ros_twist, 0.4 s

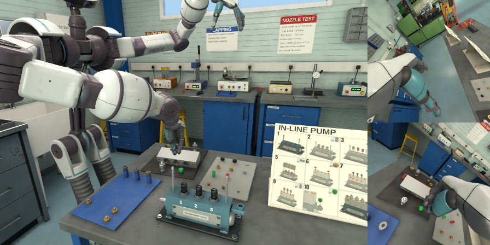R 520 -52 138, 0 0 -100, 2 100 0, 0, tips 22 53 153, 33 66 154, 9 67 154. L 635 371 638, -1 0 -100, -96 -27 1, 119, tips 21 14 152, 30 -130 154, 6 -130 154. Base. Camera 873 -817 540, -36 88 -32, 93 37 -3

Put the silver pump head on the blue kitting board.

right_twist: {linear: {x: -0.007, y: 0.018, z: 0.023}, angular: {x: 0.05, y: 0.00, z: 0.00}}
right_gripper: {position: 0.080}
right_thumb: {thumb_x: -0.001, thumb_y: -0.117, thumb_z: 0.004}
right_index: {index_x: 0.000, index_y: 0.095, index_z: 0.002}
right_middle: {middle_x: 0.001, middle_y: 0.099, middle_z: 0.000}
left_twist: {linear: {x: 0.000, y: 0.000, z: 0.000}, angular: {x: 0.00, y: 0.00, z: 0.00}}
left_gripper: {position: 0.119}
left_thumb: {thumb_x: 0.000, thumb_y: 0.000, thumb_z: 0.000}
left_index: {index_x: 0.000, index_y: 0.000, index_z: 0.000}
left_middle: {middle_x: 0.000, middle_y: 0.000, middle_z: 0.000}
cmd_vel: {linear: {x: 0.000, y: 0.000}, angular: {z: 0.000}}
